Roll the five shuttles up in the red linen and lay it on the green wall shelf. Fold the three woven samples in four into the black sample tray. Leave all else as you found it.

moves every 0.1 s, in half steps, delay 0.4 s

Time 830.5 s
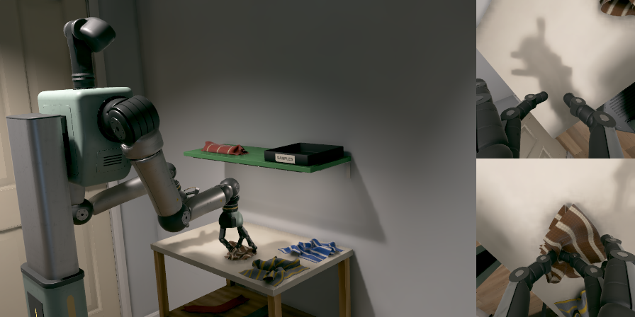C510 R489673696497600499597503522000t500494645i523578645m500511647r477584643e449612617 L443653738525594524492526404025t500522645i523397629m500480647r477397629e354620678

hold
R500506497
hold
Rt500521488r500503498
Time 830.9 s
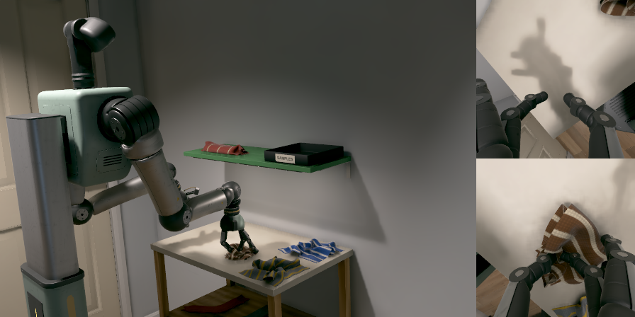C510 R490675697497600500597503522000t500494645i523578645m500511647r477584643e450611618 L443653738525594524492526404025t500522645i523397629m500480647r477397629e354620678

Rt500514492i500504498m500474486r500506496
Rt500494498i500513493m500496495r500507495
R501506499t500475500i500518489m500517499r500513490
R504504498t500475501m500524501
R504500498t500470500i500513490m500524502
R503500497t500475499i500509493
R503502497t500479498m500510500
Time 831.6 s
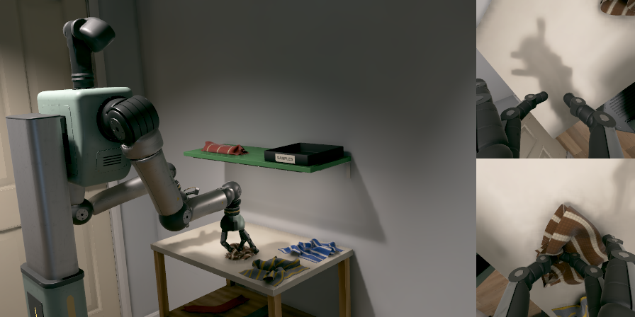C510 R490675697497600500597503522001t500492644i523586641m500510645r477586642e450611618 L443653738525594524492526404025t500522645i523397629m500480647r477397629e354620678

R504502498t500490499
R506500500t500499501r500510492
R506500500t500511501i500499501m500489499r500509493
R506500500t500520499i500496504m500475495r500504497
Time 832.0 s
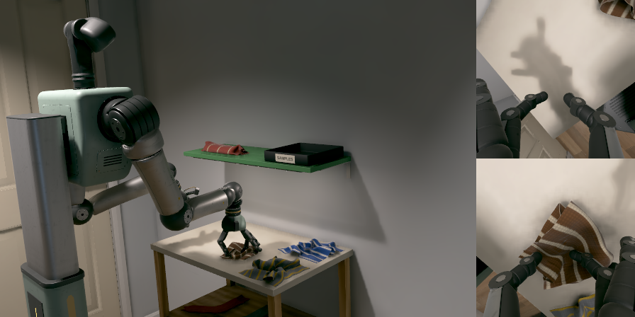C510 R491675697497600500597503522053t500462644i523601630m500532646r477593637e451611618 L443653738525594524492526404025t500522645i523397629m500480647r477397629e354620678

R506500500499500499500t500524496i500493506m500467490r500496503
R504498498t500520496i500493506m500475492r500492506
R504498498501500499500t500512498i500493505m500490499r500493505
R504498501t500505500i500493505m500502504r500493505
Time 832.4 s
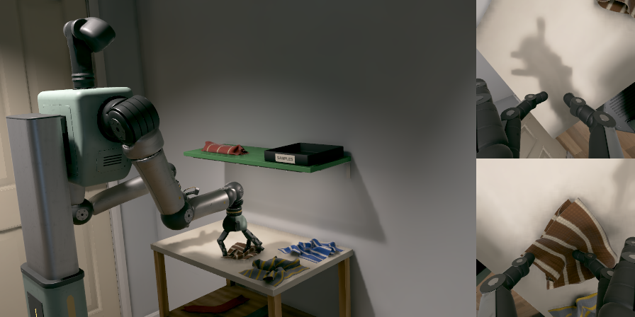C510 R492675697497600500597503522052t500461644i523602630m500530645r477600632e451611619 L443653738525594524492526404025t500522645i523397629m500480647r477397629e354620678

R504498501t500501501i500494504m500506505r500493504
R506498500t500499502i500493504m500505504r500493504
R504498498t500498502i500496502m500505503r500496502
R504498498m500504502
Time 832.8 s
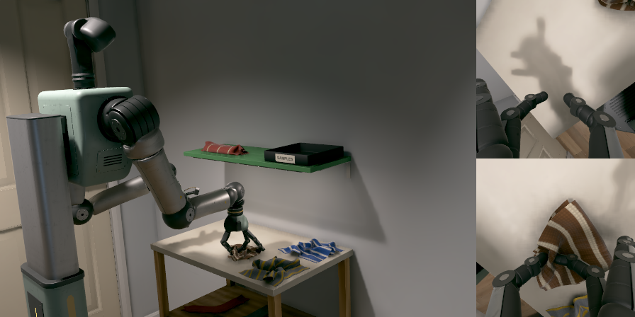C510 R493676697498600499597502522005t500481641i523593637m500503639r477592637e452610619 L443653738525594524492526404025t500522645i523397629m500480647r477397629e354620678

R506500500t500499501i500502499r500503498
R506500500t500499501i500505497m500503501r500506496
R504500498i500507496r500508495
R504492498t500499501i500507495m500502501r500507495
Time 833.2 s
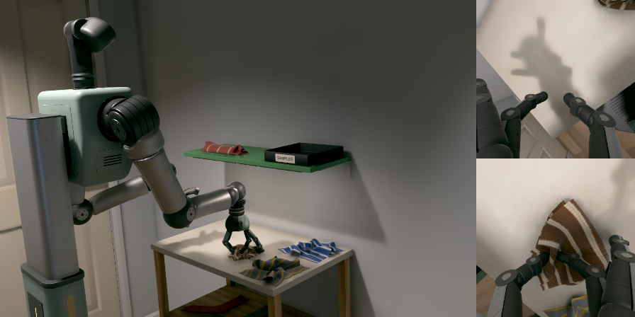C510 R495676698498600500597502522012t500480643i523586641m500510644r477586641e453610620 L443653738525594524492526404025t500522645i523397629m500480647r477397629e354620678

R501480499i500506496r500506496
R500468497503500497500i500505495m500501501r500505496
R500462494504498496500i500506495m500507501r500508494
R508458483504496493500t500496500m500510501
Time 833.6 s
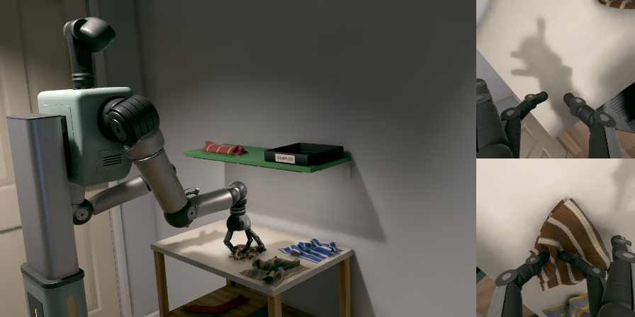C510 R496675698498600500597502522016t500479644i523593637m500513645r477592637e453609620 L443653738525594524492526404025t500522645i523397629m500480647r477397629e354620678

R517454472507496490500t500493500m500513500
R524458465507496490500t500490500m500512500r500501499
R527466462508496491500t500489500i500504497m500512500
R528474461508496491500
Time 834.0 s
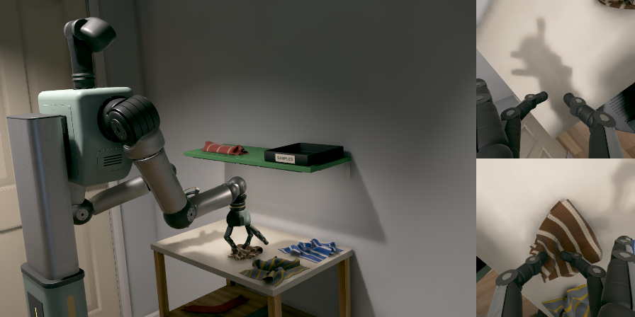C510 R496668697500600502597500523021t500478645i523596635m500517646r477600631e452611617 L443653738525594524492526404025t500522645i523397629m500480647r477397629e354620678

R528478461507496493500i500504496r500502498
R528480458504496493500i500503497
R529482456504496493500
R532484456505498494500
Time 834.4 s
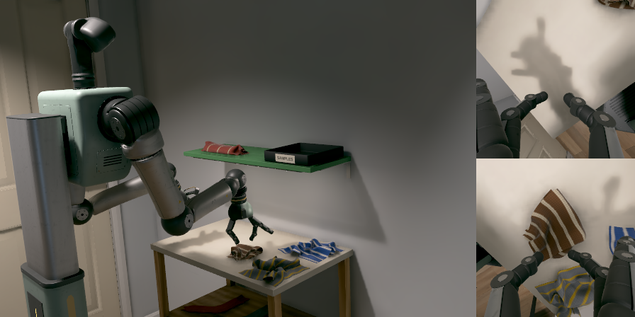C510 R502660690508599508596491526045t500468645i523599633m500531647r477601631e451614609 L443653738525594524492526404025t500522645i523397629m500480647r477397629e354620678

R531486455505498494500
R529490456505496494500
R527494462505498494500
R522496471503498494500
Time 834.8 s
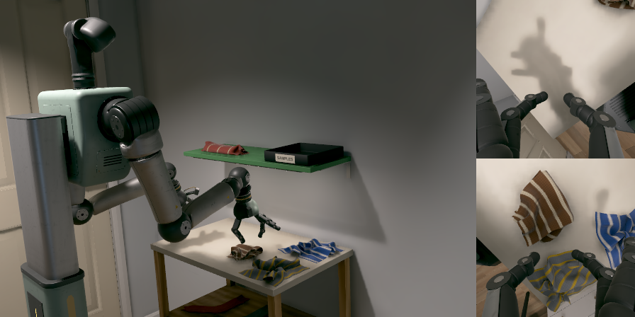C510 R509656681513598512595484528051t500465645i523602630m500534647r477601631e450616603 L443653738525594524492526404025t500522645i523397629m500480647r477397629e354620678

R515498478
R507498487501500499500
hold
R499498499
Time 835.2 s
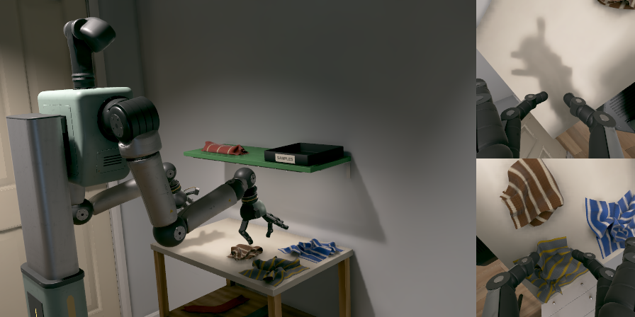C510 R516654673517597516593479529051t500465645i523602629m500534647r477601631e447618599 L443653738525594524492526404025t500522645i523397629m500480647r477397629e354620678

hold
Rt500501500m500499500r500502498
R496498504499498501500t500504500m500496500
R491498513497494500500t500508500m500492500
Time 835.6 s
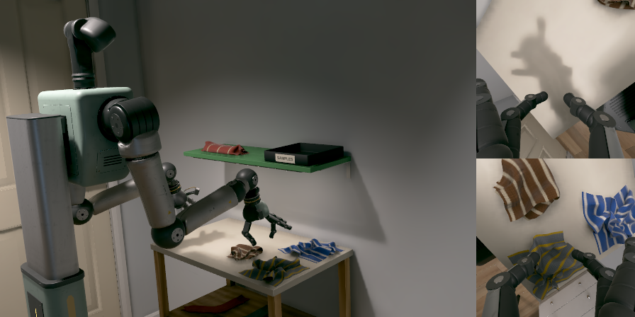C510 R517654671518597517593478530051t500465645i523602629m500534647r477601631e447618598 L443653738525594524492526404025t500522645i523397629m500480647r477397629e354620678

R484500523496492502500t500510500m500490500
R481502529494490503500t500502500m500498500r500502498
R480502533494488503500t500508498i500498502m500489497r500501499
R477504536494486503500t500502500i500501500m500498500r500502498
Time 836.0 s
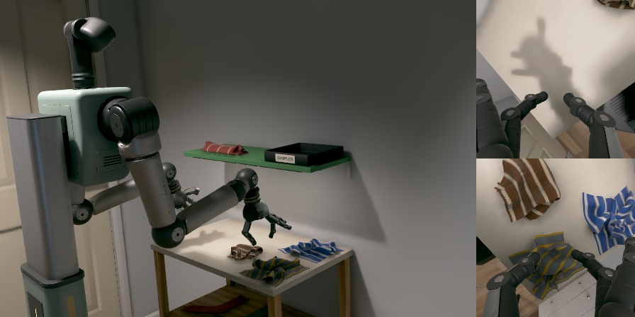C510 R517654672517597516592479532045t500468645i523602629m500531647r477600631e447618599 L443653738525594524492526404025t500522645i523397629m500480647r477397629e354620678

R476506538493486505500t500504500m500496500
R476508538493486505500t500504499i500499500m500495499
R479510535493484502500t500499501i500500499m500501501r500503497
R480512533493484502500t500501501i500501499m500500501
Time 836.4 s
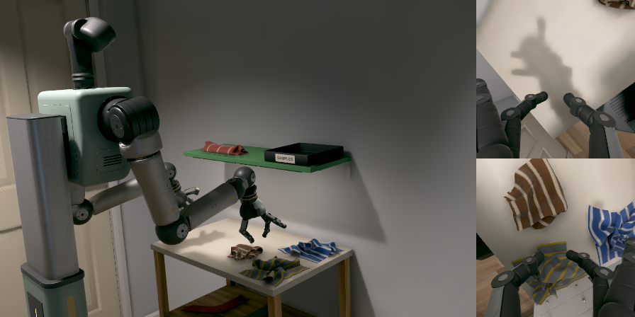C510 R512655679513598513590483541029t500475644i523602630m500521645r477600632e450616604 L443653738525594524492526404025t500522645i523397629m500480647r477397629e354620678

R481512532493486505500t500506499i500502498m500491498r500502498
R481514532493486505500t500500501m500500501
R483516533493486505500t500501500i500504496m500502500r500504496
R483518533495486506500t500499500i500503498m500505501r500504496
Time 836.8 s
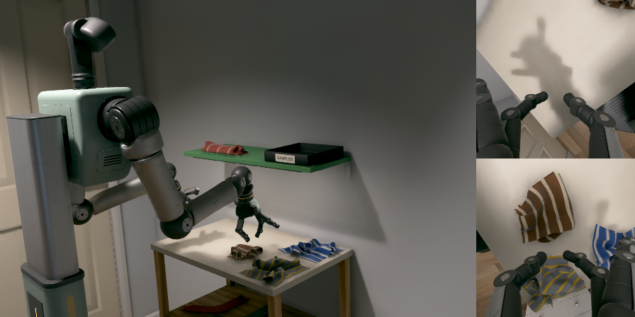C510 R508658688509599509585487552028t500476645i523599632m500521646r477599632e452614610 L443653738525594524492526404025t500522645i523397629m500480647r477397629e354620678

R483522533493486507500
R486528530492488509500i500504496
R490532523493490507500
R491536513495490506500i500502498r500504496
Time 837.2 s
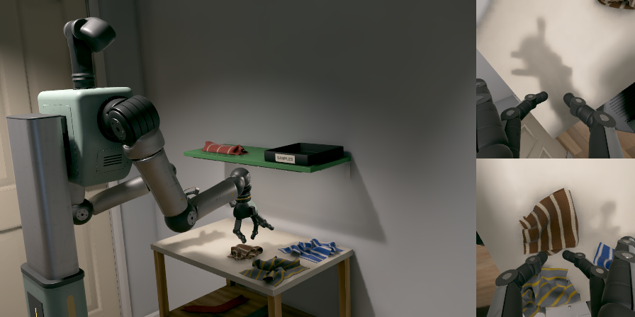C510 R504662695504600504579494561025t500478645i523599633m500520646r477599633e455611617 L443653738525594524492526404025t500522645i523397629m500480647r477397629e354620678

R493534505
R496530499
R495524493500500500500
R494518495r500504496
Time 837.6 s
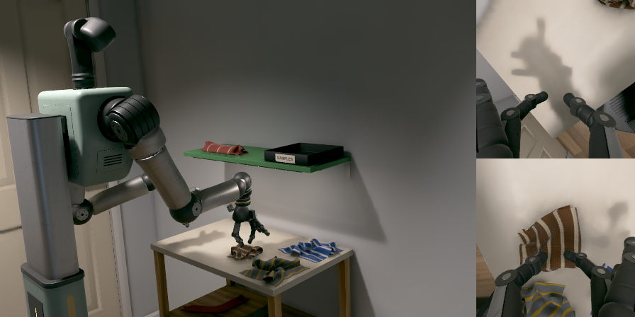C510 R501670701498600498573502568025t500478645i523602629m500521646r477598633e458606624 L443653738525594524492526404025t500522645i523397629m500480647r477397629e354620678

R494508495
R494502492
R488500486
R485500484t500499501r500504496
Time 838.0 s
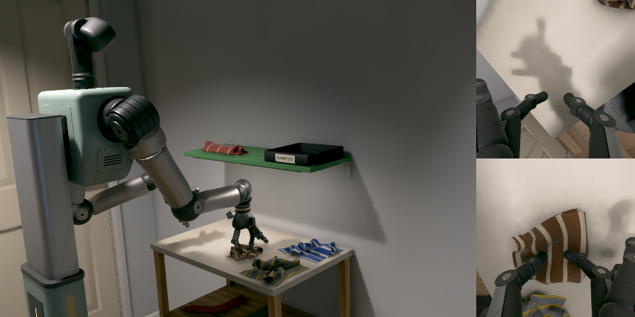C510 R500675700498600498573503569025t500478645i523603629m500521646r477598633e458606624 L443653738525594524492526404025t500522645i523397629m500480647r477397629e354620678

R481500482
R481500480
R479502478
R479502478r500504496
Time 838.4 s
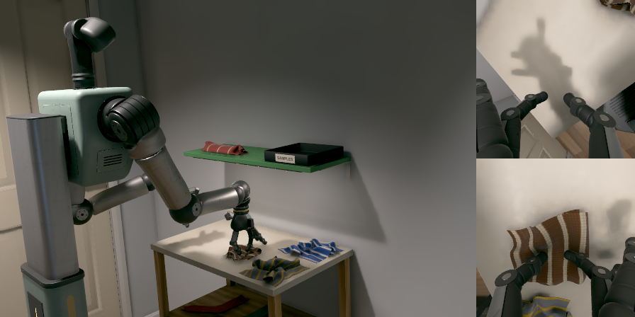C510 R498675699498600498573502568025t500478644i523603629m500521646r477598633e456608622 L443653738525594524492526404025t500522645i523397629m500480647r477397629e354620678

R479502478t500498501m500500501
R479500478
R479502478
R479502478t500498500r500504497
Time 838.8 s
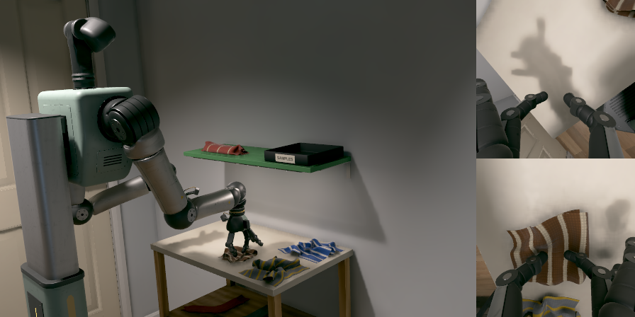C510 R494675695498600498573502568025t500478645i523603629m500521646r477597634e452611617 L443653738525594524492526404025t500522645i523397629m500480647r477397629e354620678

R478502477
R478502477t500498500
R479502478r500504496
R478502480
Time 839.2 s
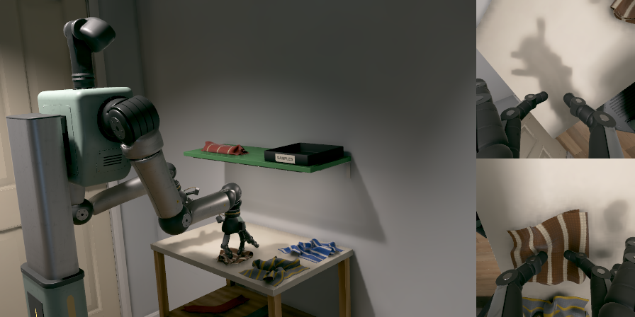C510 R490675691498600498573502569026t500478645i523603629m500521647r477597634e449614613 L443653738525594524492526404025t500522645i523397629m500480647r477397629e354620678

R478502480r500504497
R479502478r500503498
R479502478m500499499r500503497
R478502477
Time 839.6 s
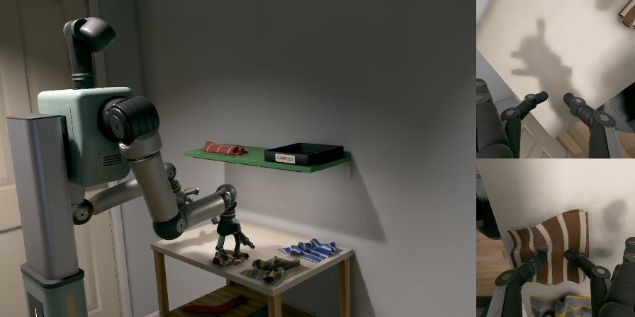C510 R485675687498600498573502568027t500477645i523603629m500521647r477599632e445616609 L443653738525594524492526404025t500522645i523397629m500480647r477397629e354620678

R479502478r500502498
R479500478
R482500481
R484500482m500501500
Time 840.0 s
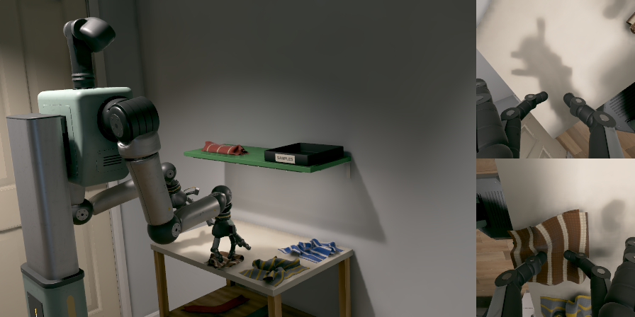C510 R481675683498600498573502568026t500477645i523603629m500520646r477600631e442617604 L443653738525594524492526404025t500522645i523397629m500480647r477397629e354620678

R488500486m500501501
R490500490
hold
hold
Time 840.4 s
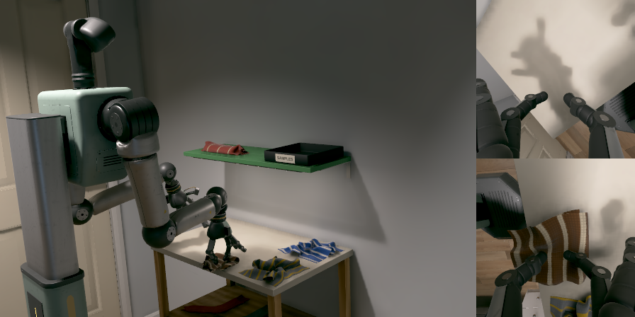C510 R477675679498600498573503568026t500477645i523603629m500521646r477601631e439618600 L443653738525594524492526404025t500522645i523397629m500480647r477397629e354620678

hold
hold
hold
hold
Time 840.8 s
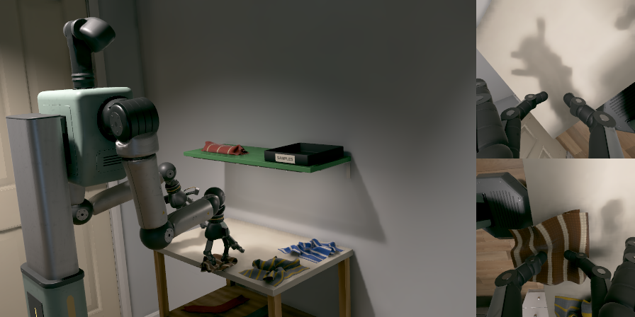C510 R476675678498600498573503568026t500477645i523603629m500521647r477601631e438619599 L443653738525594524492526404025t500522645i523397629m500480647r477397629e354620678

R500502497e508502494
Re514502491
hold
Re514498499
Rt500499500
Re516498504
Re519498509
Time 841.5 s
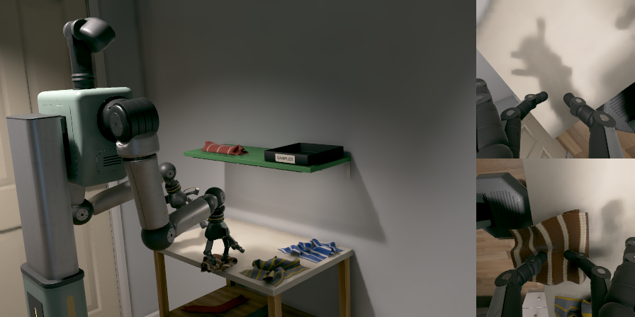C510 R476675678498600498573503568026t500477645i523603629m500521647r477601631e440619598 L443653738525594524492526404025t500522645i523397629m500480647r477397629e354620678

Rt500500501e517496511
Re516496512
Re516494515
R501502496e518494516
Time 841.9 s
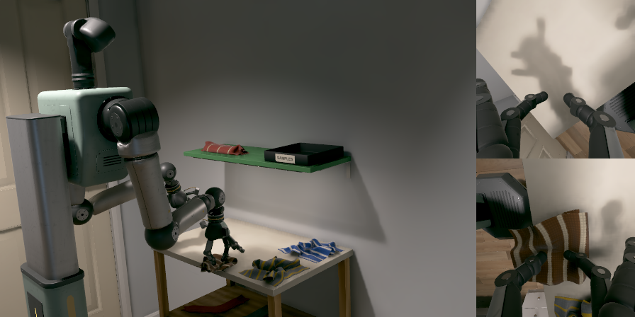C510 R476675678498600499573502568026t500477645i523603629m500521647r477601631e443619598 L443653738525594524492526404025t500522645i523397629m500480647r477397629e354620678

Re518494519
R500496497t500496500m500503500
R498484496t500492500m500508500
R497472494t500488500m500512500 L500498497
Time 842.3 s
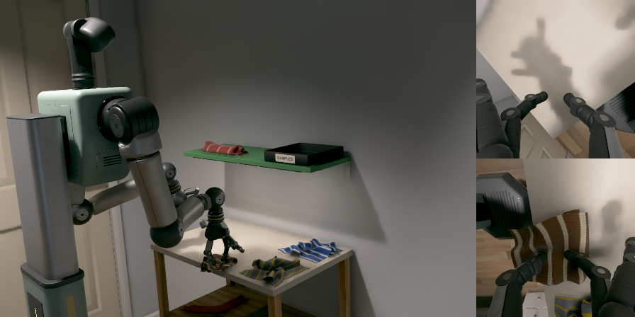C510 R476675678498600499573502568026t500478645i523603629m500521647r477601631e447618601 L443653738525594524492526404025t500522645i523397629m500480647r477397629e354620678

R497466494503500497500t500488500m500511500
R495468493508500491500t500489500m500510500
R491474489514500485500t500491500m500508500
R487478485516500482500
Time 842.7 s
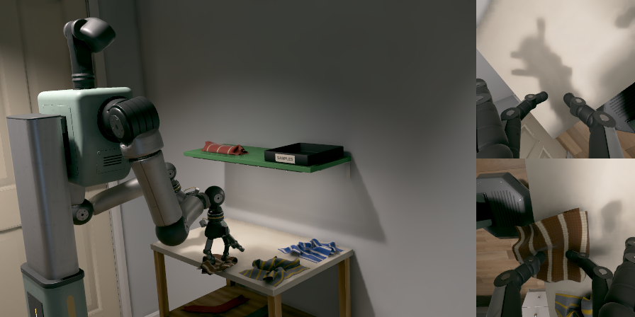C510 R476672678498600498573503568039t500471646i523603629m500528647r477601631e451617600 L443653738525594524492526404025t500522645i523397629m500480647r477397629e354620678

R488480483518500481500
R487482482519500482500
R485484481519500482500
R482486478519500479500
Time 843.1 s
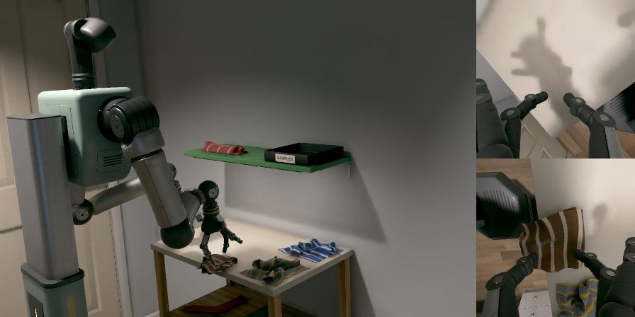C510 R475666676508599507572489568060t500461646i523603629m500538647r477601630e455617592 L443653738525594524492526404025t500522645i523397629m500480647r477397629e354620678

R485490478519500479500
R485492478518498481500
R481492480519498482500e523486467
R481494480519500482500e512492473
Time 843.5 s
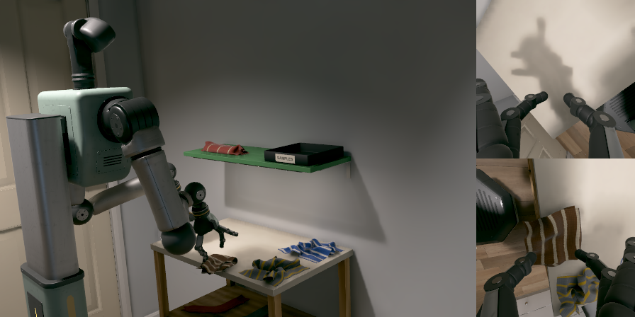C510 R472662672523595521569469565062t500459645i523603629m500539647r477601630e458617580 L443653738525594524492526404025t500522645i523397629m500480647r477397629e354620678

R481498482519500482500e485500472
R482500484518500481500e470504467
R480502484519500479500e466504463
R480504484519500479500e462502459
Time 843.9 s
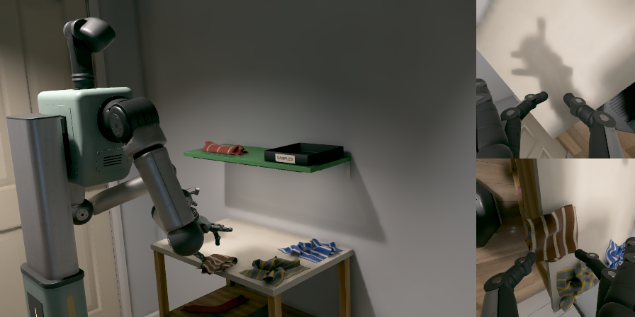C510 R469661668536587534563450559062t500459645i523603629m500539647r477601630e463614571 L443653738525594524492526404025t500522645i523397629m500480647r477397629e355620678

R480508484518500481500e454500455
R478510485519500482500e452498458
R477514487520500481500e453498462
R477516487519500479500e462498470
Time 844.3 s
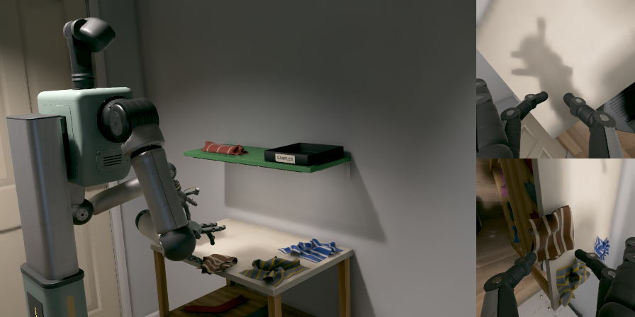C510 R466661665548575545555434551062t500459645i523603629m500539647r477601630e456615563 L443653738525594524492526404025t500522645i523397629m500480647r477397629e355620678

R478518485519500479500
R481520488520500481500e477498487
R484522491520500481500e466500487
R486522492518500481500e462502494
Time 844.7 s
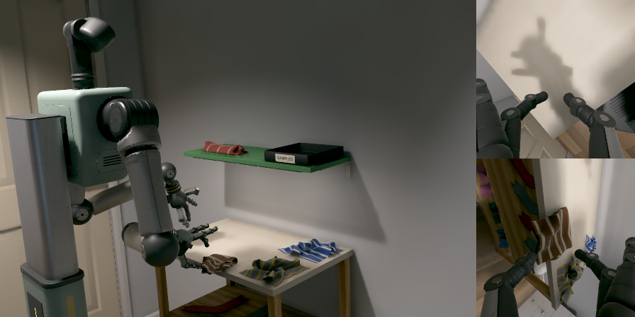C510 R461664662558560555544420541062t500459645i523603629m500539647r477601630e446614555 L443653738525594524492526404025t500522645i523397629m500480647r477397629e355620678

R488522492518500481500
R493524496520500481500
R500530500520500481500
R504530504516500482500e464510527
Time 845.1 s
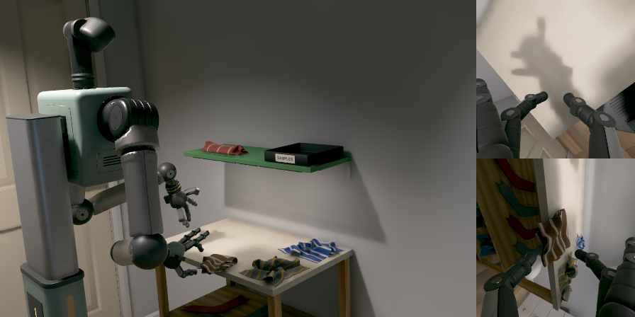C510 R458668660566543562531410529062t500459645i523603629m500539647r477601630e439615553 L443653738525594524492526404025t500522645i523397629m500480647r477397629e355620678

R506530505514500485500e459508530
R504528504511500488500
R504520504508500491500
R503510503504500496500
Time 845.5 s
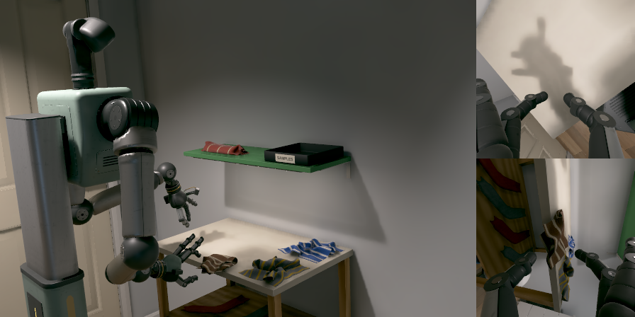C510 R458674660571523567517403516062t500459645i523603629m500539647r477601630e432616558 L443653738525594524492526404025t500522645i523397629m500480647r477397629e355620678

R503504500501500499500
R501500499
hold
hold
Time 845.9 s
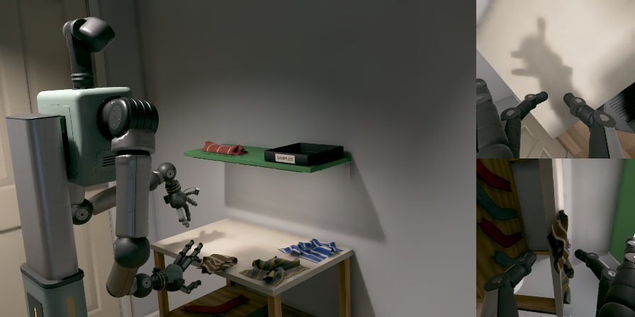C510 R459678661572514568510401510062t500459645i523603629m500539647r477601630e427618564 L443653738525594524492526404025t500522645i523397629m500480647r477397629e355620678

R503500503t500501500m500498500r500501499
R507500507t500506499i500498502m500491499r500500499
R512500514t500501500i500500501m500499500r500501499
R515502519t500505499m500494499
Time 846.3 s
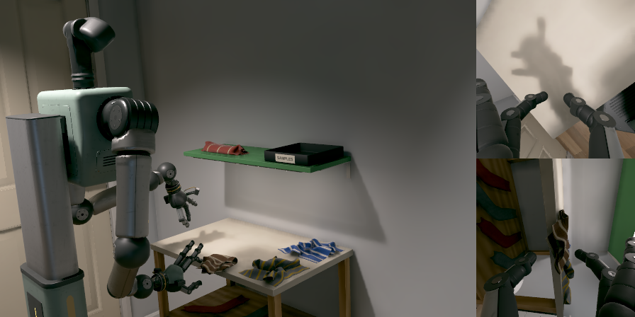C510 R459679661572514568510401510062t500459645i523603629m500539647r477601630e428618564 L443653738525594524492526404025t500522645i523397629m500480647r477397629e355620678

R516502521t500499500m500503500r500504496
R518502519
R516502518i500501499
R513500515t500499500i500502498r500502498
